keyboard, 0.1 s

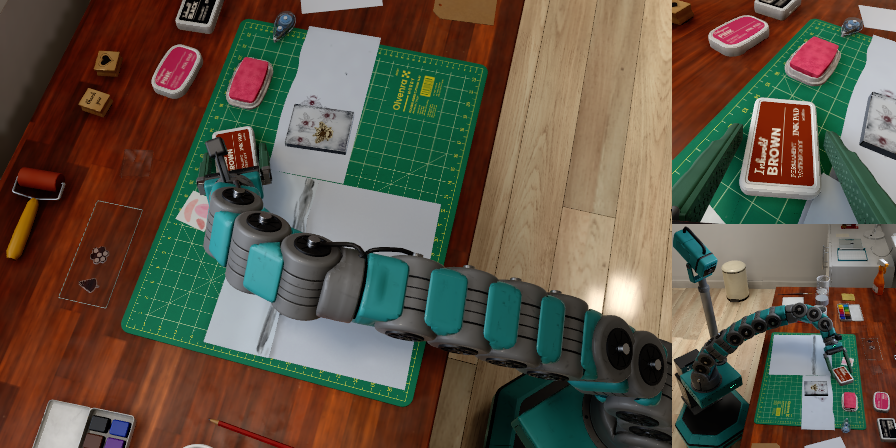R -209 1018 561, -14 60 79, 98 0 17, 80. Camera 1794, -4 92 39, 100 4 0

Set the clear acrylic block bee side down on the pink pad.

> d1 r5 s5
